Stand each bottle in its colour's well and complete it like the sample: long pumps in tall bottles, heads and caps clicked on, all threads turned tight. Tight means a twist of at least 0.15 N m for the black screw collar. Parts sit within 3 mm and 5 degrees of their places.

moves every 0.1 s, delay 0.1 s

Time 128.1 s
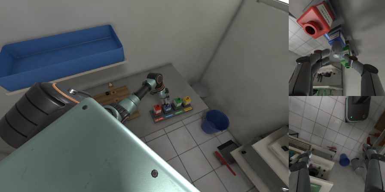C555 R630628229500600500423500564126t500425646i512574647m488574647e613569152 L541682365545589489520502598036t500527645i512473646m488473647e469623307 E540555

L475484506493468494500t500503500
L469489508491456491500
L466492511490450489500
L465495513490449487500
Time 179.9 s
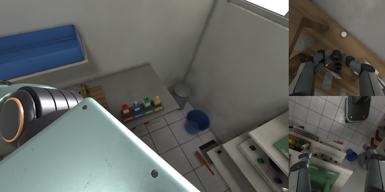C555 R631627230500600500423500564126t500425646i512574647m488574647e614570152 L380702347501600503448503415020t500519645i512482646m488482646e388578301 E540555

L508508466496505499500
L519510457494506498500
L533508456492506496500
L545503466493506495500
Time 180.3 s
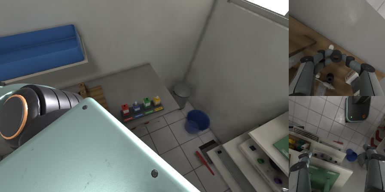C555 R631627230500600500423500564126t500425646i512574647m488574647e614570152 L386705333503600496442499419020t500519645i512482646m488482646e387576298 E540555

L553498480494506493500
L559492494496505491500
L559486503498504490500
L557483508499503490500
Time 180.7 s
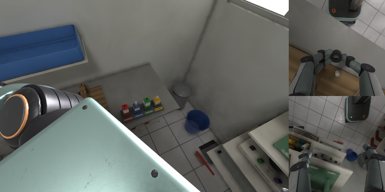C555 R631627230500600500423500564126t500425646i512574647m488574647e614570152 L405704326511599489436499423020t500519645i512482646m488482646e386576298 E540555

L557480512499502489500
L557478515499501488500
L554478516500501489500
L554477518501500490500
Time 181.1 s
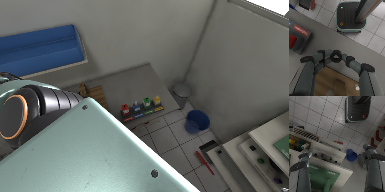C555 R631627230500600500423500564126t500425646i512574647m488574647e614570152 L432695331527595487434509425020t500519645i512482646m488482646e388572305 E540555

L552476519501499491500
L552474521501498492500
L551475522501498493500
L551476523502496495500
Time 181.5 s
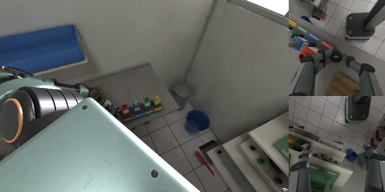C555 R631627230500600500423500564126t500425646i512574647m488574647e614570152 L454685340538592489437517424020t500519645i512482646m488482646e390572310 E540555

L551478525502494496500
L552481526502493498500
L553486528502493500500
L554490529502492503500
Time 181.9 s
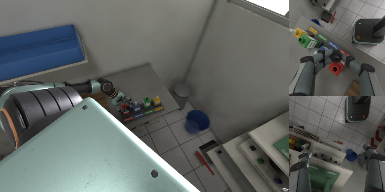C555 R631627230500600500423500564126t500425646i512574647m488574647e614570152 L476677351543590494444521420020t500519645i512482646m488482646e395587307 E540555

L553494530501491505500
L554497531501490507500
L553499531501490510500
L553500530501490512500
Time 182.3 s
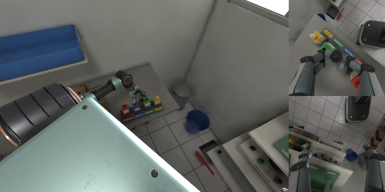C555 R631627230500600500423500564126t500425646i512574647m488574647e614570152 L498675364536593500453518414020t500519645i512482646m488482646e420615304 E540555

L552502529500489514500
L545506526500489516500
L540509522500490517500
L529510516500492515500
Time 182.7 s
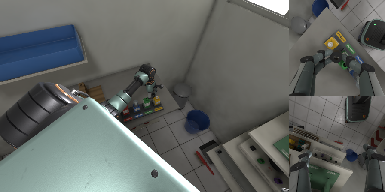C555 R630628229500600500423500564126t500425646i512574647m488574647e613569152 L516677375519598503463510408020t500519645i512482646m488482646e457623309 E540555

L517510510500495511500
L505508504500497507500
L500504501
hold
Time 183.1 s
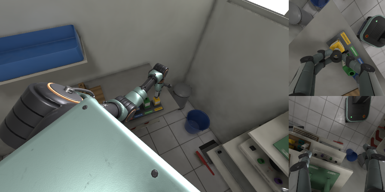C555 R630628229500600500423500564126t500425646i512574647m488574647e613569152 L524681379501600503470503405020t500519645i512482646m488482646e476618313 E540555

hold
hold
hold
hold
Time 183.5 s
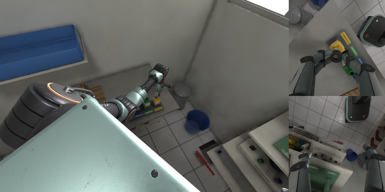C555 R630628229500600500423500564126t500425646i512574647m488574647e613569152 L525681380501600503470503405020t500519645i512482646m488482646e477618313 E540555

L497500500
hold
hold
hold
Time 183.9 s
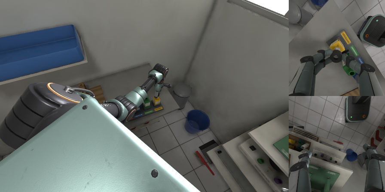C555 R630628230500600500423500564126t500425646i512574647m488574647e613569152 L524681380501600503470503405020t500519645i512482646m488482646e477618313 E540555

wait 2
L499501499501500500500
L499502498
L499504498
L500504499
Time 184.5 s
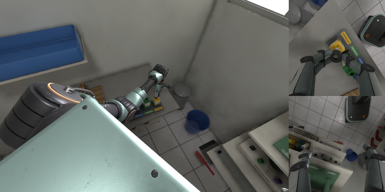C555 R630628229500600500423500564126t500425646i512574647m488574647e613569152 L524682380501600504470504405020t500519645i512482646m488482646e477618313 E540555

L500505499
L499505500
L499505500
L499505500
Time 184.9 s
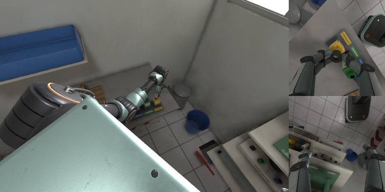C555 R630628229500600500423500564126t500425646i512574647m488574647e613569152 L524684379501600504470504405020t500519645i512482646m488482646e477618313 E540555

L499505499
L498505499
L499505499
L499506499
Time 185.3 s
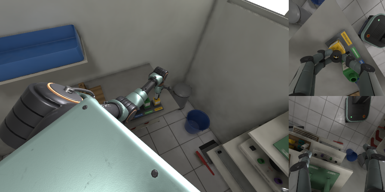C555 R630628230500600500423500564126t500425646i512574647m488574647e613569152 L524686379501600504470504405020t500519645i512482646m488482646e477618313 E540555

L499505500
L499505500t500486495
L498505500
L498505499
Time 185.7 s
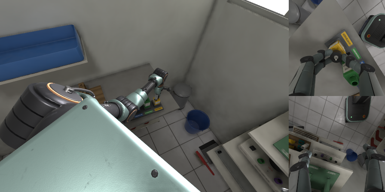C555 R630628230500600500423500564126t500425646i512574647m488574647e613569152 L524689380501600504470504405020t500519645i512482646m488482646e478618313 E540555

L498504499
L499499500
L499499500
hold
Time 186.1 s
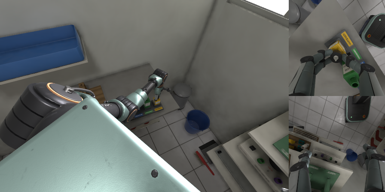C555 R630628230500600500423500564126t500425646i512574647m488574647e613569152 L524690380501600504470504405020t500519645i512482646m488482646e478618314 E540555

hold
hold
hold
L498500499500523500500
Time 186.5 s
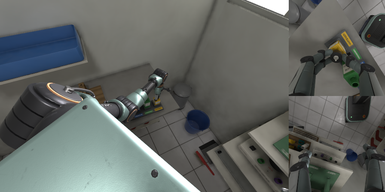C555 R630628230500600500423500564126t500425646i512574647m488574647e613569152 L524690380501600504470504405020t500519645i512482646m488482646e478618313 E540555

L498500499500545500500t500485494i500513495m500512495
L497500499500556500500
L497500499500556500500
L497500499500556500500
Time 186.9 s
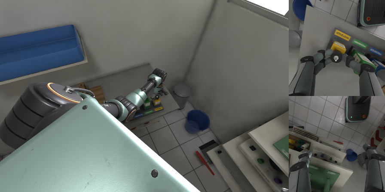C555 R630628229500600500423500564126t500425646i512574647m488574647e613569152 L524690379503600503420504439020t500520645i512482646m488482645e477618313 E540555

L497500500500557500500
L497500500500556500500
L498500501500557500500
L498500501500557500500
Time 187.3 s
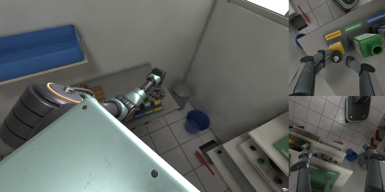C555 R630628230500600500423500564126t500425646i512574647m488574647e613569152 L524690379504600500401504516020t500520645i512482646m488482645e477617314 E540555

L498500501500556500500
L498500500500556500500
L498500500500556500500
L499500501500557500500
